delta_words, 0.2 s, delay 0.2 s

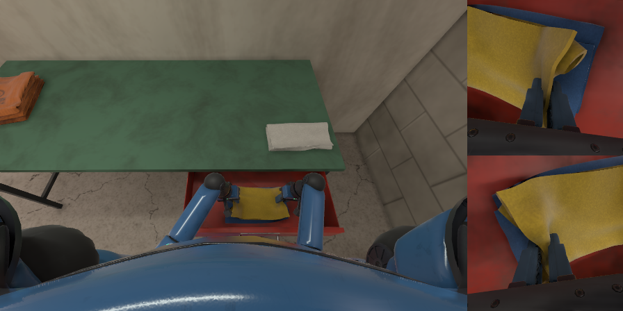R 210 840 250, -34 94 1, -94 -34 -1, 15. L 6 840 249, 33 94 1, -94 33 0, 12. Base. Head 0 60. Camera 1586, 0 87 50, 100 0 0

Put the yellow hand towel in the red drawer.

R right 3 down 17 tipnear 1 tipright 1 close 7 L left 4 down 18 away 1 tipleft 1 close 5 B500500500
